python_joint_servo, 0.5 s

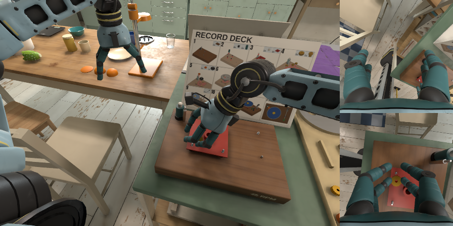R joints 107 13 -103 91 -57 61 -130, 407 106 111, -15 40 -90, 94 34 0, 17, tips 19 -16 131, 19 16 131, -19 17 131, -19 -17 131. L joints 126 65 -108 90 -76 105 -20, 468 380 214, -1 0 -100, 71 -70 -1, 112, tips 19 66 131, 19 -66 131, -19 -66 131, -19 66 131. Torso joints 651. Base. Camera 126 38 493, 62 31 -72, 45 -89 0
right.servo_j([1.863, 0.218, -1.799, 1.588, -1.002, 1.058, -2.275])
right.gripper.move(0.017)
right.move_thumb(0.019, -0.016, 0.131)
right.move_index(0.019, 0.016, 0.131)
right.move_middle(-0.019, 0.017, 0.131)
right.move_ring(-0.019, -0.017, 0.131)
left.servo_j([2.195, 1.138, -1.889, 1.575, -1.319, 1.827, -0.353])
left.gripper.move(0.112)
left.move_thumb(0.019, 0.066, 0.131)
left.move_index(0.019, -0.066, 0.131)
left.move_middle(-0.019, -0.066, 0.131)
left.move_ring(-0.019, 0.066, 0.131)
torso.move(0.651)
base.move(0.000, 0.000, 0.000)

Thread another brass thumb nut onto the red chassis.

right.servo_j([1.852, 0.168, -1.817, 1.580, -1.033, 1.027, -2.238])
right.gripper.move(0.016)
right.move_thumb(0.019, -0.017, 0.131)
right.move_index(0.019, 0.016, 0.130)
right.move_middle(-0.019, 0.004, 0.127)
right.move_ring(-0.019, -0.004, 0.126)
left.servo_j([2.195, 1.137, -1.889, 1.575, -1.318, 1.827, -0.352])
